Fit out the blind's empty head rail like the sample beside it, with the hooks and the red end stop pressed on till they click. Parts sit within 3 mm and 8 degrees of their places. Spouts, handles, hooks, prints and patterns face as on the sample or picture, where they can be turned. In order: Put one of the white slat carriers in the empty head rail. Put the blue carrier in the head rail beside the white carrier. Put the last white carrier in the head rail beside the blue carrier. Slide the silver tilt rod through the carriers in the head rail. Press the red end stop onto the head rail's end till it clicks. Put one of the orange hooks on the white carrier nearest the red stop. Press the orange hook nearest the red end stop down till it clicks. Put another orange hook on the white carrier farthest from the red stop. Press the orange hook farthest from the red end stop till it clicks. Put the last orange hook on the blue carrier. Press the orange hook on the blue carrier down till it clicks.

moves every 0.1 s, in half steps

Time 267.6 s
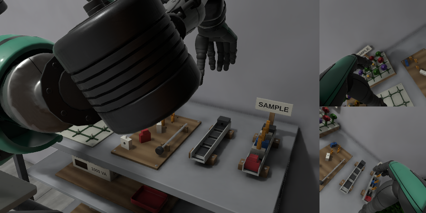C525 R527553411500600499546501589096t515488623i521606624m504606625r487607622l472604602e492516309 L462543476500600500453500412096t515512623i521394624m504394625r487393622l472396602e370518476

hold
B500504500
B501516500
B502531500
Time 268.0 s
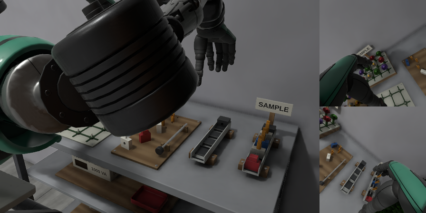C525 R525553412499600500546501589096t515488623i521606624m504606625r487607622l472604602e490516310 L460543477499600501453500412096t515512623i521394624m504394625r487393622l472396602e369518477

B503546500
B504555501
B504560501
B504558500
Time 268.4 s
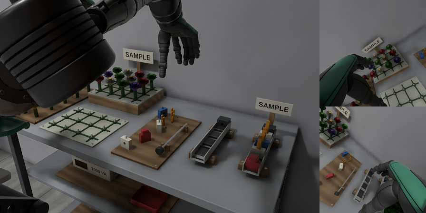C525 R504552425500600499546501589096t515488623i521606624m504606625r487607622l472604602e473516321 L439543491500600500453500412096t515512623i521394624m504394625r487393622l472396602e351518488

B503551500
R505502495 B503539500
B501525500
hold
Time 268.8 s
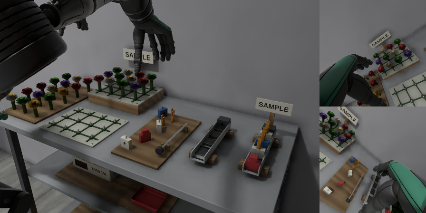C525 R491552433500600499546501589096t515488623i521606624m504606625r487607622l472604602e458516330 L426543498500600500453500412096t515512623i521394624m504394625r487393622l472396602e336518497

hold
hold
hold
hold
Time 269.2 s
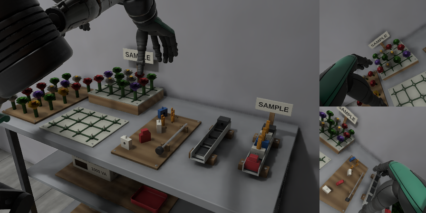C525 R493553431499600499546501589096t515488623i521606624m504606625r487607622l472604602e458516330 L428543497499600501453500412096t515512623i521394624m504394625r487393622l472396602e336518497

hold
hold
hold
hold
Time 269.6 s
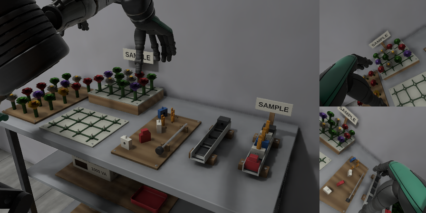C525 R493553432500600499546501589096t515488623i521606624m504606625r487607622l472604602e458516330 L427543497500600500453500412096t515512623i521394624m504394625r487393622l472396602e336518497

hold
hold
hold
Ri501500500r500487501l500497502
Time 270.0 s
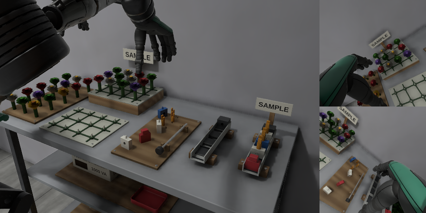C525 R492553432500600499546501589096t515488623i521606624m504606625r487606622l472604602e458516330 L427543497500600500453500412096t515512623i521394624m504394625r487393622l472396602e336518497

Ri502500500m501500500r500460494l502476507
Rm502500500r502439468l506444494
Ri502500500m502500500r503449451l507439465
Rr502475452l504461454
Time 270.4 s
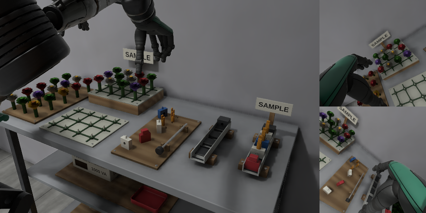C525 R493553432500600499546501589096t515488623i523605624m506606625r490541583l478541585e458516330 L427543497500600500453500412096t515512623i521394624m504394625r487393622l472396602e336518497

Rr501495473l502490464
Rl500500488
Rt500501500i500497501m500499500l501501494
R498502500500494500500t500506501i500490501m500493500
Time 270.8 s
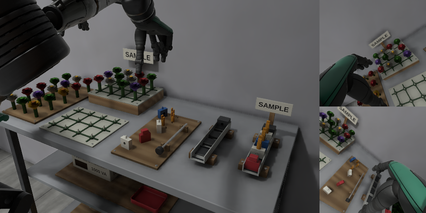C525 R493553432500600499546501589096t515489623i524604625m506606625r490540566l479538561e458516330 L427543497500600500453500412096t515512623i521394624m504394625r487393622l472396602e336518497

R496506501500486500500t500511501i500486501m500488500
R492512503500470500500t500515501i500488500m500488500
R489518506500454500500t500513500i500490500m500488500
R485526506500440500500t500512500i500489500m500488500
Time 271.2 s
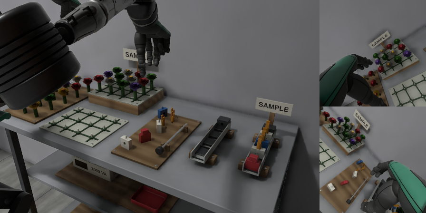C525 R491556433500600499523501597069t515505624i524588626m506590625r490540566l479539559e460520330 L427543497500600500453500412096t515512623i521394624m504394625r487393622l472396602e336518497

R483532507500432500500t500513500i500489500m500488500
R481534509498428500500t500513500i500489500m500488500
R483532509498426500500t500511500i500488500m500488500
R483532509500426500500t500510500i500493500m500488500
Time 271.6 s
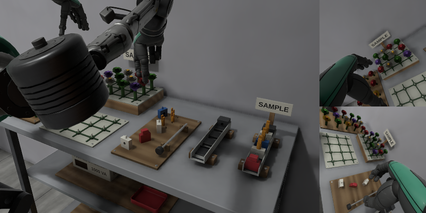C525 R487562434500600499473501596040t515519624i524573626m506575625r490540566l479539559e468529335 L427543497500600500453500412096t515512623i521394624m504394625r487393622l472396602e336518497

R481532507500426500500t500508500i500494500m500495500
R481532507498426500500t500502500i500497500m500495500
R481532507498426500500i500499500m500499500
R481532509500426500500t501507499i499495499m500494499r500500499
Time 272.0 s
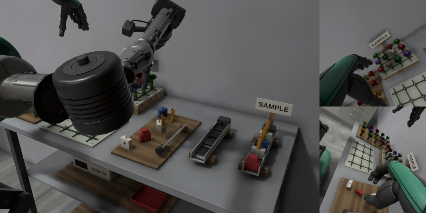C525 R484569436500600499428501570032t515523624i524569626m506569625r490540566l479539559e476537344 L427543497500600500453500412096t515512623i521394624m504394625r487393622l472396602e336518497

R481532509500426500500t500502500i500499500m500499500r500501500
R481532507500426500500t500507499i500496499m500496499r500500499
R481532507498426500500t499498500i500501500m500501500r500500501
R481532507498426500500
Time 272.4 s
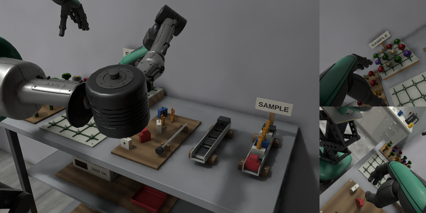C525 R480575437500600499403500524024t515527624i523567625m506567625r490540566l479539559e482546357 L427543497500600500453500412096t515512623i521394624m504394625r487393622l472396602e336518497

R479532509498426500500
R479534509500430500500
R481536507500432500500e507526556
R483538505500432500500e507496545
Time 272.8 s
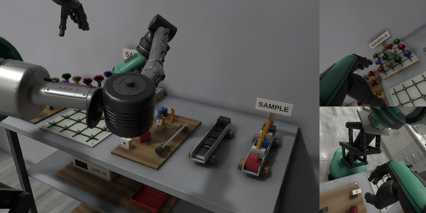C525 R476583439500600499403500475027t515525624i523568625m506568625r490540566l479539559e485554370 L427543497500600500453500412096t515512623i521394624m504394625r487393622l472396602e336518497

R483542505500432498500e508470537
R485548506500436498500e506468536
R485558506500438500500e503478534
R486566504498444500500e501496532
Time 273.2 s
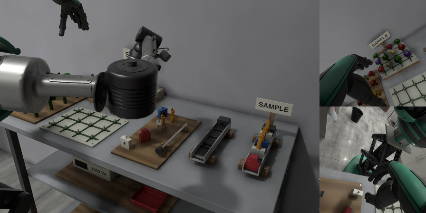C525 R473593440500600500424500435028t515525624i523568625m506568625r490540566l479539559e486549377 L427543497500600500453500412096t515512623i521394624m504394625r487393622l472396602e336518497

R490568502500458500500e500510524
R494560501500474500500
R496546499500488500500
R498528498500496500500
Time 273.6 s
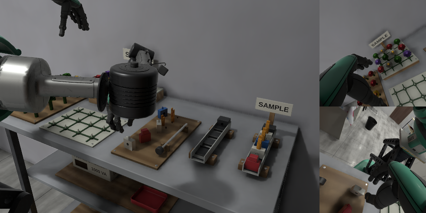C525 R472604440501600499435500424028t515525624i523568625m506568625r490540566l479539559e486551381 L427543497500600500453500412096t515512623i521394624m504394625r487393622l472396602e336518497

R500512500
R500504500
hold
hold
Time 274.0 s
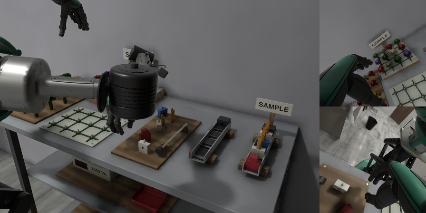C525 R472605440501600499435500424028t515525624i523568625m506568625r490540566l479539559e486552381 L427543497500600500453500412096t515512623i521394624m504394625r487393622l472396602e336518497

hold
hold
R506502497
R515504494500498500500
R530510487
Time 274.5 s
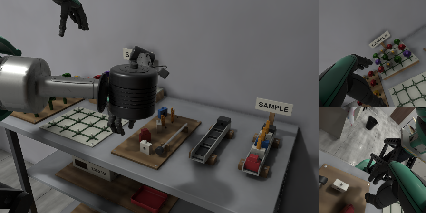C525 R474606440500600499436500423028t515525624i523568625m506568625r490540566l479539559e486552381 L427543497500600500453500412096t515512623i521394624m504394625r487393622l472396602e336518497

R542516481500496502500
R551520476
R553520475500496500500
R547524478500496500500
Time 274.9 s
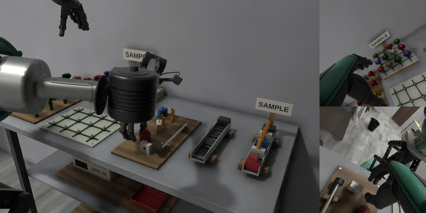C525 R483610436499600500437499422028t515525624i523568625m506568625r490540566l479539559e486552378 L427543497500600500453500412096t515512623i521394624m504394625r487393622l472396602e336518497

R538528482
R523528490500498500500
R510520496
R500512500
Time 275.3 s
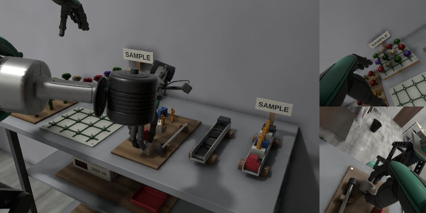C525 R488615434499600500439499421028t515525624i523568625m506568625r490540566l479539559e486554377 L427543497500600500453500412096t515512623i521394624m504394625r487393622l472396602e336518497

hold
hold
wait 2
Rt500502500i500498500m500498500
Rt500504500i500496500m500496500
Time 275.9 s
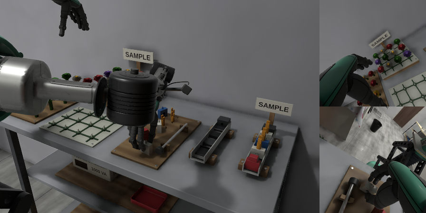C525 R488615434499600500439499421026t515526624i523567625m506567625r490540566l479539559e486554377 L427543497500600500453500412096t515512623i521394624m504394625r487393622l472396602e336518497

Rm500496500
R500498500t500504500i500496500m500496500
Rt500503500i500496500m500496500
Rt500503500i500496500m500496500
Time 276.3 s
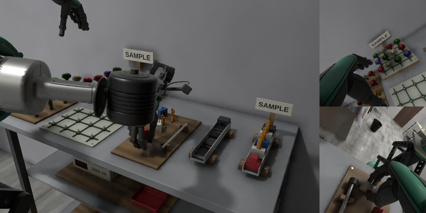C525 R488615434499600500439499421016t515531624i523562625m506562625r490540566l479539559e486554377 L427543497500600500453500412096t515512623i521394624m504394625r487393622l472396602e336518497

Rt500503500i500496500m500496500
R500496500t500503500i500495500m500496500
R500490500t501500500i501500500m501500500
R502480500500504498500t501506498i500498499m500498499r500500499
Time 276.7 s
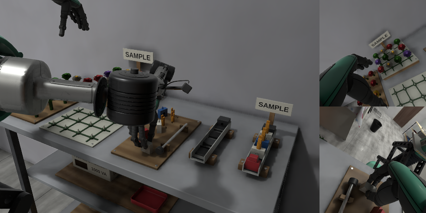C525 R488614434499600500438499421014t515530625i524560626m506560625r490540566l479539559e486553377 L427543497500600500453500412096t515512623i521394624m504394625r487393622l472396602e336518497

R509464503500514498500t501513496i499496498m500496497r500500497l500500498
R517454505500526498500t501516495i498493497m499493497l501500497
R530458511502544498500t501514496r500500497
R541470514504560497500i499492498r500500497l501501497e501486496
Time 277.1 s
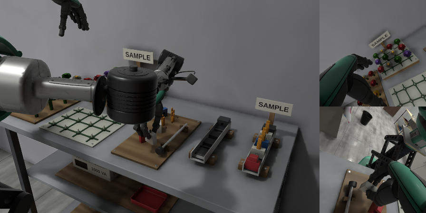C525 R493606435501600500422501437011t515533624i523559625m506559625r490540563l479539557e486552376 L427543497500600500453500412096t515512623i521394624m504394625r487393622l472396602e336518497

R547482517504568497500m500493497r500500497
R547490517506570497500r500500497l500500498
R545494517506570497500r500500497l500500498
R547496517505570495500
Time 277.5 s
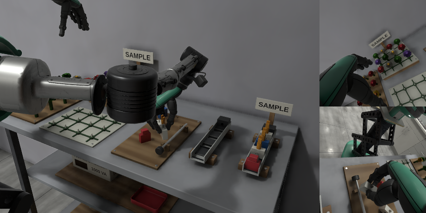C525 R502604439503600502402503482011t515533624i524559626m506559625r490540560l479540554e486550375 L427543497500600500453500412096t515512623i521394624m504394625r487393622l472396602e336518497

R547496517503568495500r500501497l500501498
R547496517503568495500
R545496517505570495500
R547496517505570495500
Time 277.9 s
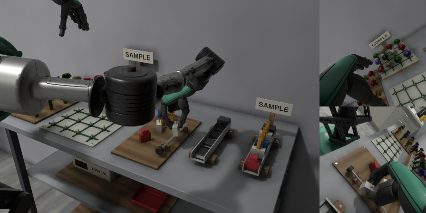C525 R512604442507600501405506530011t515533624i524559625m506559625r490541557l479540552e485550372 L427543497500600500453500412096t515512623i521394624m504394625r487393622l472396602e336518497

R547496517505570495500r499501499l500501499
R545496517505568495500
R545496517505568495500
R546494519505570495500r500502499
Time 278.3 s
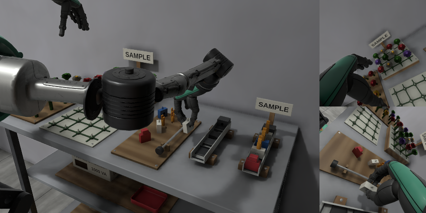C525 R522603446509600500430507572011t515533624i524559625m506559625r490542557l478541551e485550368 L427543497500600500453500412096t515512623i521394624m504394625r487393622l472396602e336518497

R546494519505570495500
R546496519505568495500
R547496517505568493500
R546496519505568493500
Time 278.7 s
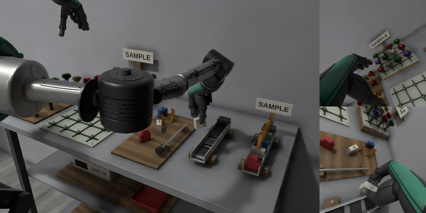C525 R532602450511599497473506596011t515533624i524559625m506559625r490543556l478541551e484549364 L427543497500600500453500412096t515512623i521394624m504394625r487393622l472396602e336518497

R546496519505570495500e498490490
R544496519505570495500
R546494519505568493500
R544496519505566493500
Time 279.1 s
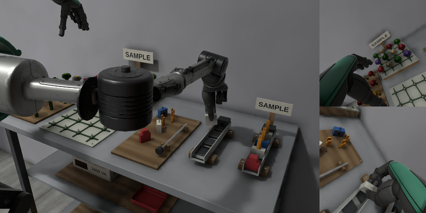C525 R541601453512599494521503598011t515533624i524559625m506559625r490543556l478541551e484548364 L427543497500600500453500412096t515512623i521394624m504394625r487393622l472396602e336518497

R540502520505560495500
R533508515503550495500
R520516509501532496500
R509518505500516498500
